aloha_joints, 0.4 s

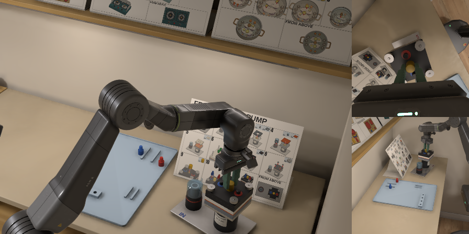R joints 43 48 57 0 75 90, 466 -474 194, 0 0 -100, -73 68 0, 23. Torso joints 532. Base. Camera -711 -540 1219, 81 17 -56, 23 -97 4
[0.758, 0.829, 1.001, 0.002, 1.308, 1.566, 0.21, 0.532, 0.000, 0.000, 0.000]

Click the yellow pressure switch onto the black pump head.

[0.759, 0.826, 1.003, 0.002, 1.311, 1.565, 0.31, 0.533, 0.000, 0.000, 0.000]
